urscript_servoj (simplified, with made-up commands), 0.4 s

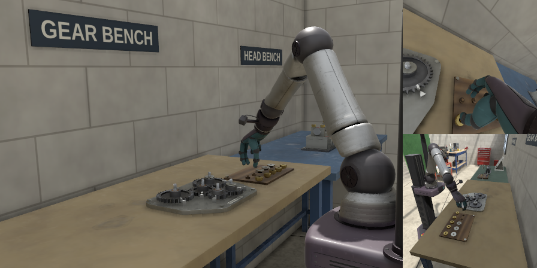R joints 28 32 -13 89 32 27 -37, 558 -322 924, -1 1 -100, 91 -41 -1, 44, tips 15 17 125, 24 77 126, 6 76 125, -10 40 66, -21 39 60. Torso joints 597. Base. Camera -191 924 1241, 61 -78 -14, -79 -61 -3
servoj([0.4810, 0.5606, -0.2219, 1.5533, 0.5642, 0.4653, -0.6414])
rq_move(139)
set_thumb([0.015, 0.017, 0.125])
set_index([0.024, 0.077, 0.126])
set_middle([0.006, 0.076, 0.125])
set_ring([-0.010, 0.040, 0.066])
set_little([-0.021, 0.039, 0.060])
set_torso([0.597])
set_base([0.000, 0.000, 0.0000])

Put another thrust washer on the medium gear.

servoj([0.6475, 0.7863, -0.1873, 1.2217, 0.5886, 0.5829, -0.7062])
rq_move(138)
